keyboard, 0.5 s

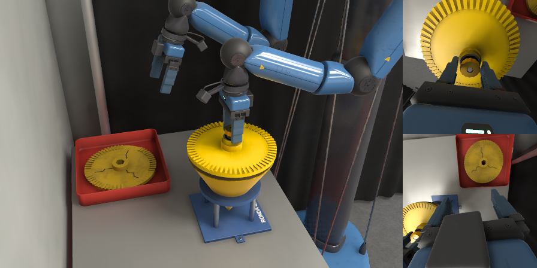R -119 582 1127, -30 95 -12, -37 0 93, 94. L 82 645 956, 0 100 0, -28 0 96, 51. Base. Camera 941, 0 56 83, 100 0 0

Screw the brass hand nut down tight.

L> r2 q46
